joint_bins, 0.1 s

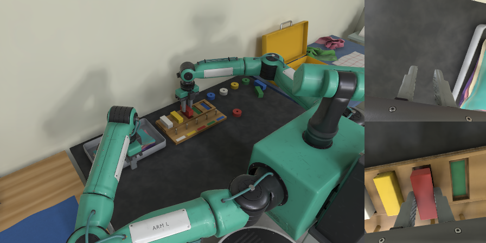R joints 95 14 -98 70 97 -85 57, 690 -29 914, 0 1 -100, -2 -100 -1, 28. L joints 97 76 -80 119 -80 103 -46, 460 400 1015, 1 0 -100, 100 0 1, 26. Torso joints 556. Base. Camera -149 629 1748, 60 -45 -65, -60 -80 0

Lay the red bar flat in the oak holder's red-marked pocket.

128 128 128 128 128 128 130 50 128 128 128 128 128 128 128 61 128 128 128 128
